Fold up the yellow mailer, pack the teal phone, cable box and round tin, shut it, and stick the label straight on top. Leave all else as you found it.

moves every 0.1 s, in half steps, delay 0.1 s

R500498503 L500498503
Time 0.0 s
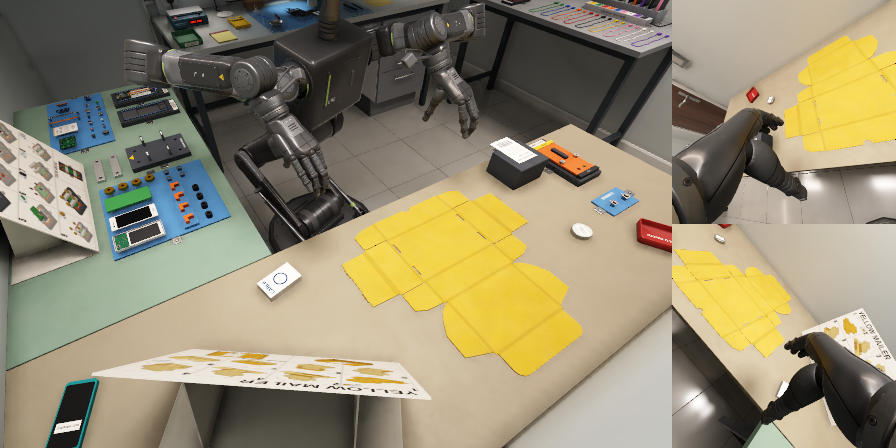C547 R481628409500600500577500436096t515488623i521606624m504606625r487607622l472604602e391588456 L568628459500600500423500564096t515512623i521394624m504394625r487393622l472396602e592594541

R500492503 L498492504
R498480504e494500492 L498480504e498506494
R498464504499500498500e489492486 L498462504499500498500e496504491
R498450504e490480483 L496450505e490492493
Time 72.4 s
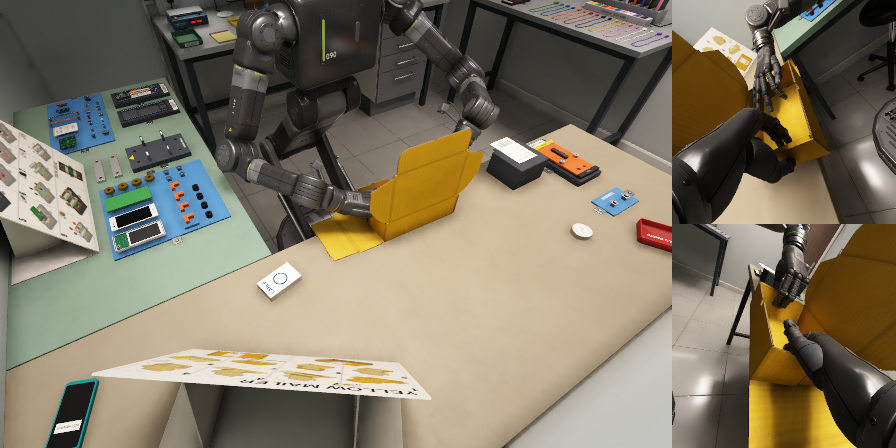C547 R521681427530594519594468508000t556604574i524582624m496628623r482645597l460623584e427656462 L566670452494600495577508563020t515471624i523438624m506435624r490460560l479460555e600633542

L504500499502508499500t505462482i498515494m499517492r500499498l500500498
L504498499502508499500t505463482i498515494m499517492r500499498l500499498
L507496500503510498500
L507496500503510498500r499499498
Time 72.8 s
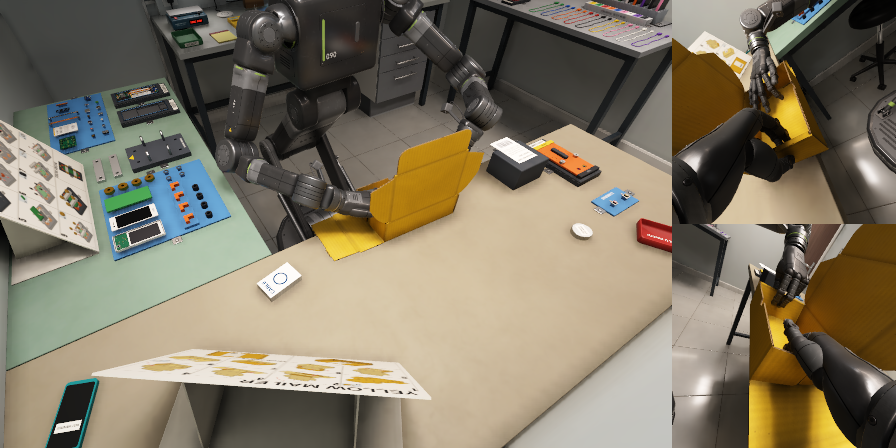C547 R521681427530594519594468508000t556604574i524582624m496628623r482645597l460623584e427656462 L567670452495600497582506557014t515467623i523440624m505437624r490459557l478459552e600632540

L507494500502508499500i498516494m500517492
Lt504466483r500499499l500500499
L506496501498500501500
L507496502496500505500
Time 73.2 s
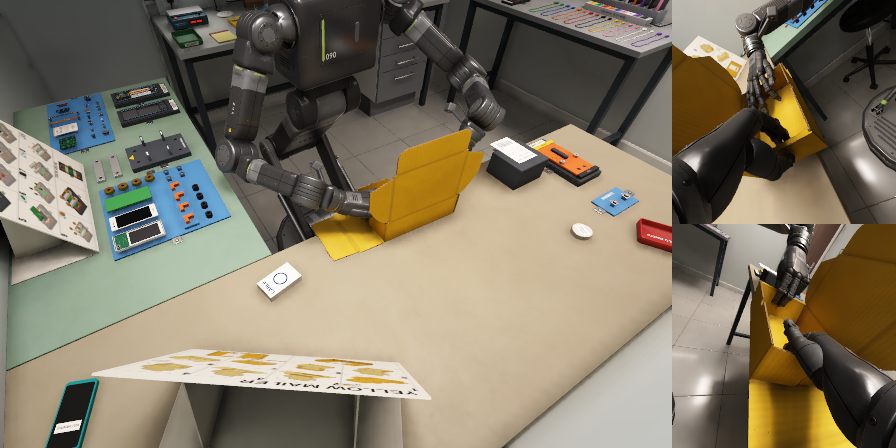C547 R521681427530593519594468508000t556604574i525583624m496628623r482645597l460623584e427656462 L567669452495600497584506554013t516466623i523439624m506437624r490458556l478458551e600631539

L507496502494500509500
L507494502494500509500t502467483i498518493r499499500
L507492502494500509500
L507492502493500510500
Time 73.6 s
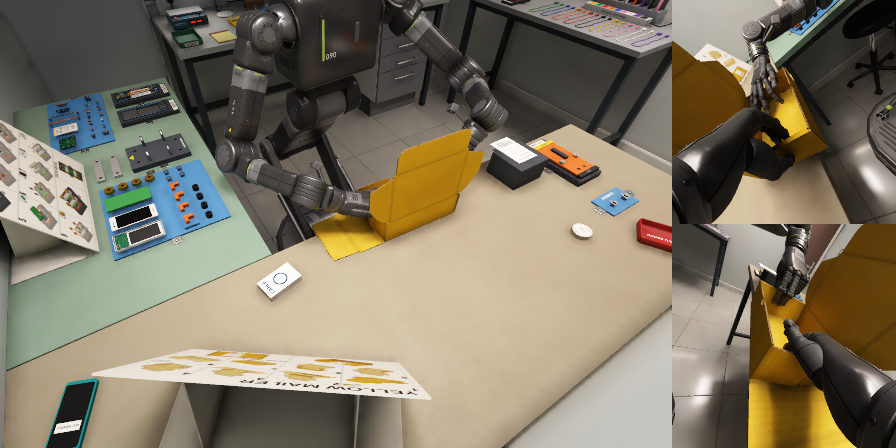C547 R521681427530593519594468508000t556604574i525583624m496628623r482645597l460623584e427656462 L568669452489599493584513554013t516465623i524438625m506437625r490457556l478458551e600633541

L507494502493500510500
L506494501493500510500
L506492501493502510500t501469484m499519490
L506492501493502510500
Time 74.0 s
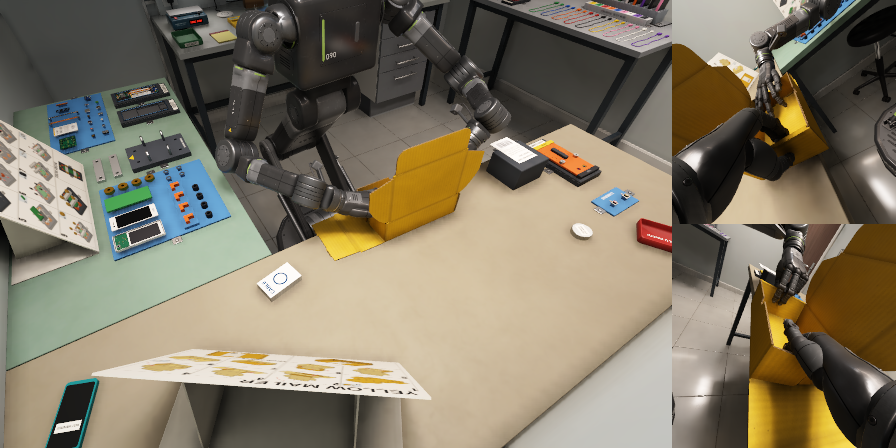C547 R521681427530593519594468508000t556604574i525584624m496628623r482645597l460623584e427656462 L568668452482598489582521553012t516464623i524438625m506436625r489457556l478458551e600634543

L506492501493500510500
L504492502493500510500
L504494502494500509500
Lt501468485i496519492m500519491
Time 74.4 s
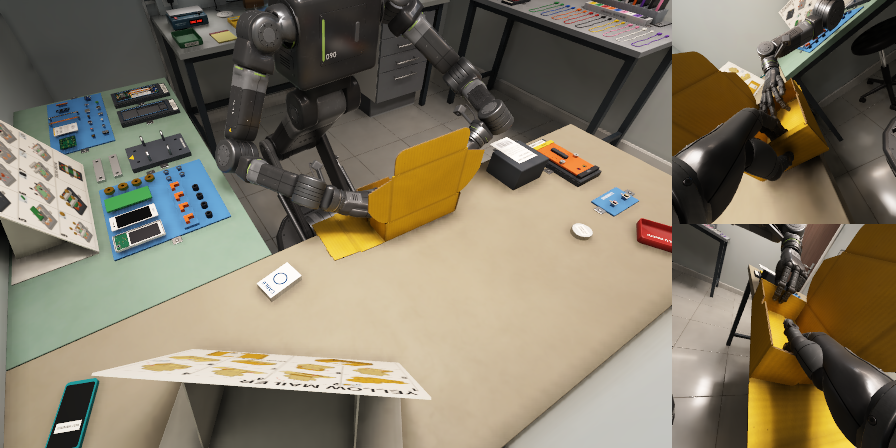C547 R521681427531593519594467508000t556604574i525585624m496628623r482645597l460623584e427656462 L568668452475596484581529551007t516462622i524441624m505440624r489457556l478458551e599636545

hold
hold
hold
Li500518492
hold
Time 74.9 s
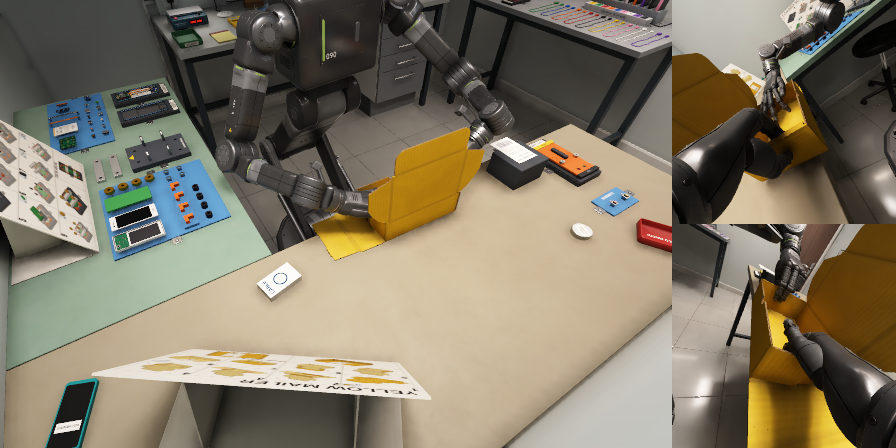C547 R521681427531593520594467508000t556604574i525585624m496628623r482645597l460623584e427656462 L569668453474595484581530551004t515461622i522443624m506442624r489457556l478458551e599636546

hold
Lt500469484i496516493
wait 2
L499500498502500496500
L499504498507500490500
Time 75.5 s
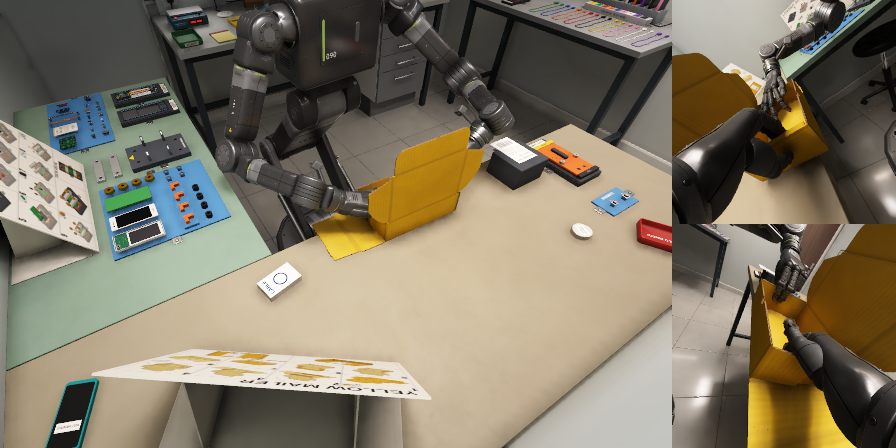C547 R521681427531593519594467508000t556604574i525585624m496628623r482645597l460623584e427656462 L569667452474595484580530551004t516461622i524443624m506442624r489457556l478458551e599636546

L496506498511500484500
L495510496511500482500e508482484
L495510496511500482500
L496512498511500482500
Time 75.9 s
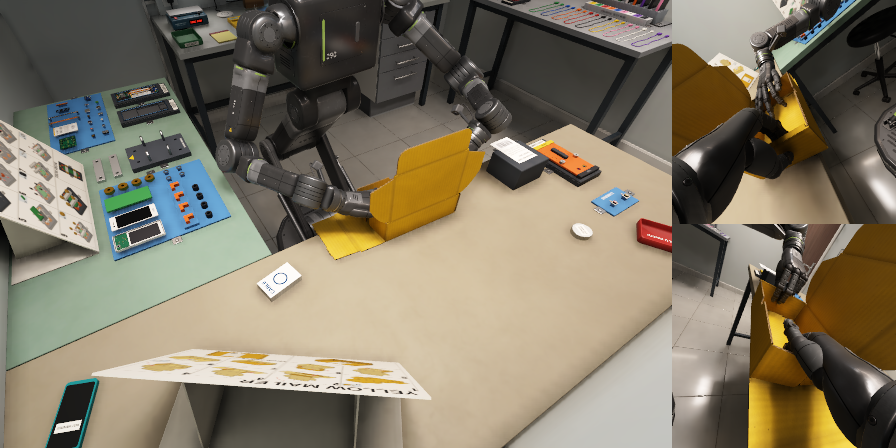C547 R521681428530594519594468508000t556604574i525584624m496628623r482645597l460623584e427656462 L569670452486599491583517553004t515462623i524445624m506443624r489457556l478458551e600633542

L496512498511498482500
L496516498514498482500t501467482i497513493m499513493
L496518498512500486500
hold
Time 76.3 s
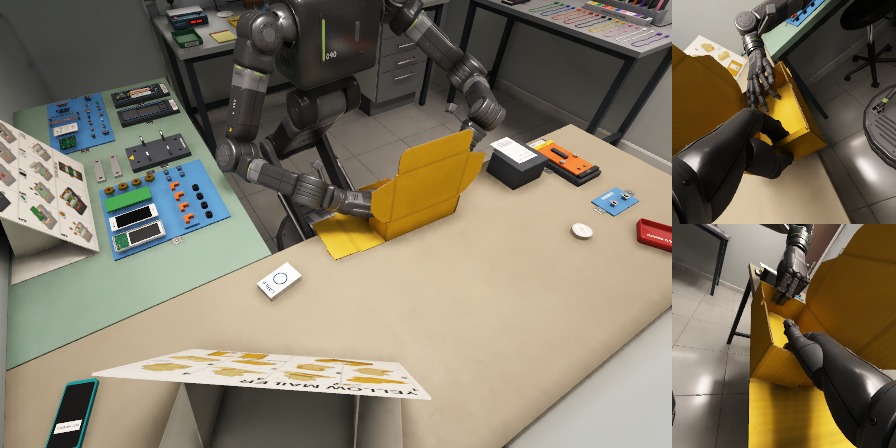C547 R521681428530594519595469508000t556604574i525584624m496628623r482645597l460623584e427656462 L568670452498600499584502555003t515463623i524446623m506444623r489457556l478458551e601630538

hold
L500522500t500469484i497510496m499510496r500500499
Ri500498500 L500528500t498476490i498506498m499506498
L498532501t502482494i498503500m499504499
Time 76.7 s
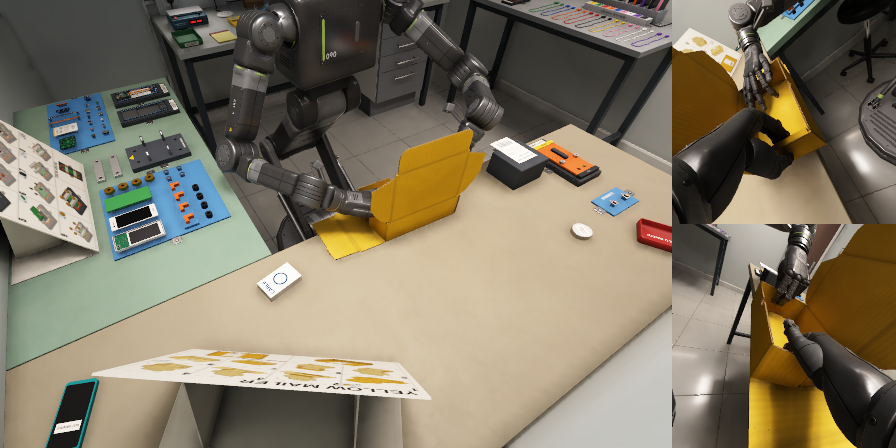C547 R521681428529594519595469508000t556604574i525584624m496628623r482645597l460623584e427656462 L568670452500600499584500555004t515463623i524446622m507444622r489457556l478458551e601630538

Ri500497500 L500538500t502487495i499501500m499502499
L500538500t503490497i500501500m500501500
R500516503 L501540502t502491497i500499500
R499502506504500505500 Lt502492498m500499501
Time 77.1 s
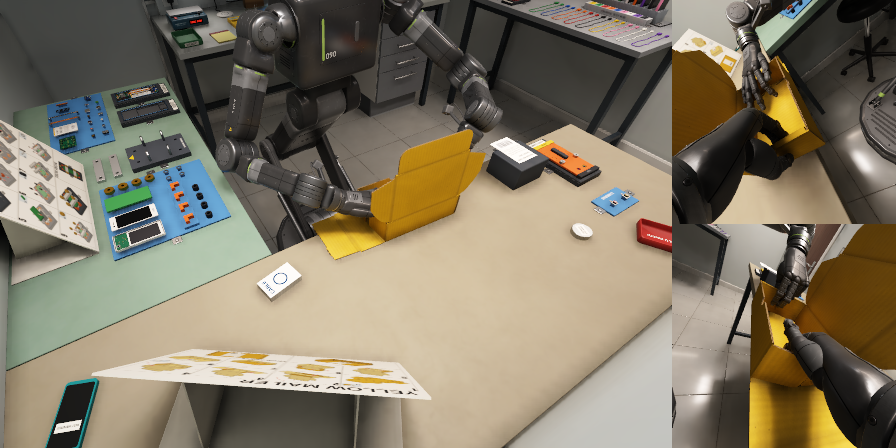C547 R521681428529594519595469508000t555604574i524585624m496628623r482645597l460624584e427656462 L568672452501600498584501554006t514465623i523445623m506444623r490457554l478458550e600631538

R500482507 L502536503t501493499i500498501r500500502
R500462507503502500500i500498500 Lt501493499m500498501
R498442504500502500500 Lt501493499i501498501r500500503l501500501
R491424504498498504500 Lt501493498
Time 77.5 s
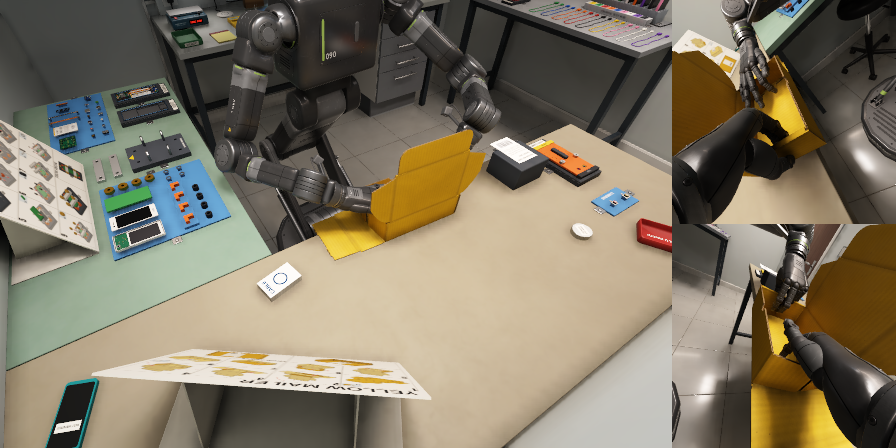C547 R521677429528594520595470507000t556604574i524582624m496628623r482645597l460623585e426656461 L568673452501600497584501554010t515467624i523443624m506443624r490457553l478458550e600631538

R488406501493494508500e497474462 Lm500499500r500500504l501500502
R490402497484488515500e511464442 Lt501493498
R499408496475482524500 Lr500501505
R505426494476480525500 Lt501493498l501501501
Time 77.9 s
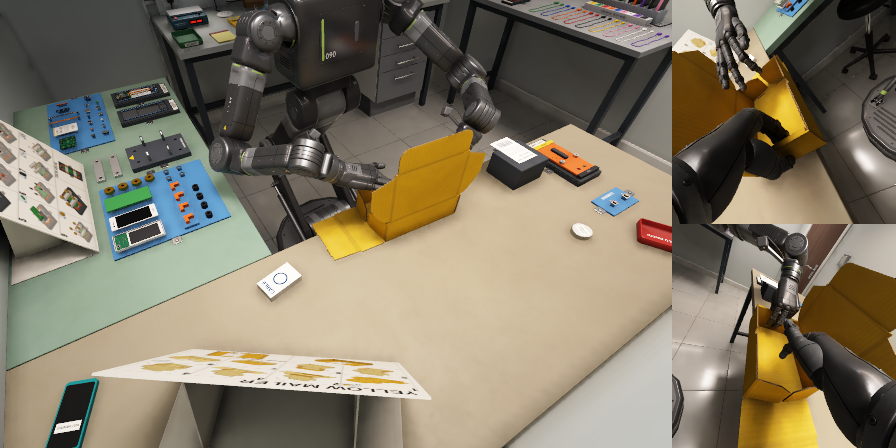C547 R518657430520597512596478515000t556604574i524582624m496628623r482645597l460623585e427648449 L568673451501600497584500554012t515468624i523442625m506441624r490457553l478458552e600631538

R507444492478484521500
R505470496488490511500 Lt500494498
R503488498496496505500
Ll500500501
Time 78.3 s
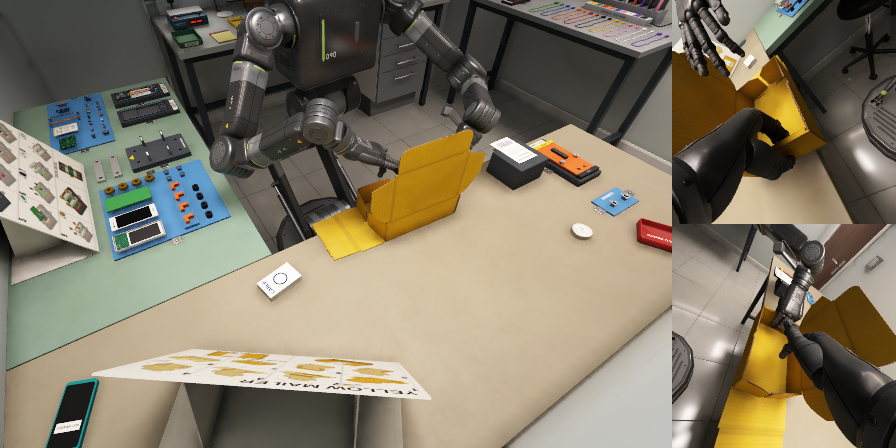C547 R518647429507600501596493526000t556604574i524582624m496628623r482645597l460623585e432642441 L568673451501600497584501554012t515468624i523442625m506441624r490457553l478459552e600631539

hold
hold
Li500499500r500501505
hold
Ll501500500
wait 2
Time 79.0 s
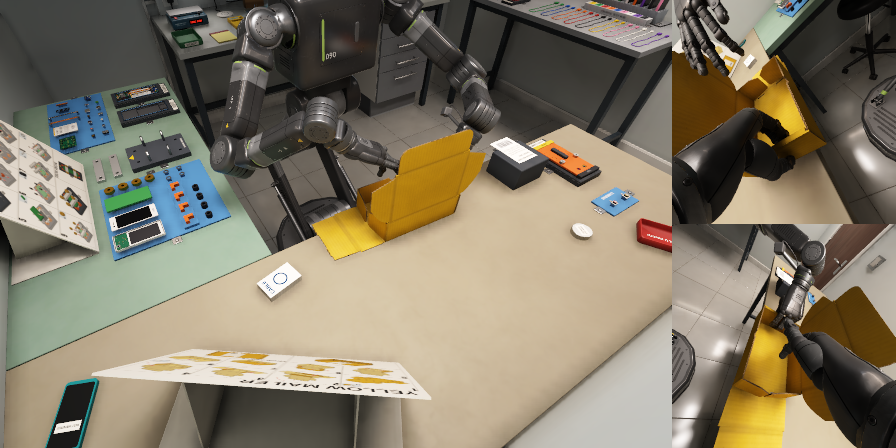C547 R518647428506600502596494526000t556604574i524582624m496628623r482645597l460623585e432641441 L568673451501600497584501554013t515468624i523441625m506441624r490458553l478459553e600631538

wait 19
Rt510492505i500503501m501499501r500499502
Rt521466523i500509502m503493502r501475519l501492508
Rt510434541i499516502m507487503r504431523l505461519
Rt473411544i499520499m508482501r507404490l515426502
Rt446421529m506489500r506425448l517429468
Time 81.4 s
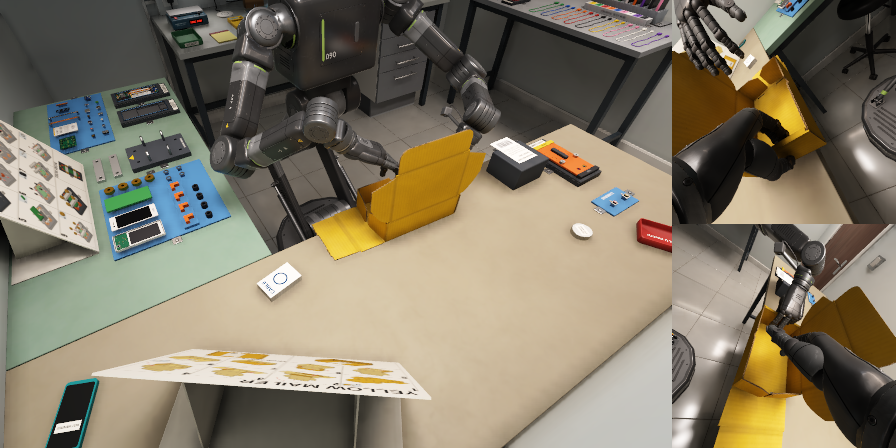C547 R518647428506600502596494526034t574558606i524596626m502618626r485595622l465597601e432641441 L568673451501600497584501554013t515468624i523441625m506441624r490458553l478459553e600631538

Rt449447509m503492499l505458459
Rt474473497r501495473l506490472
Rt489489497r500500493l504500494
Rt495496499l502500497
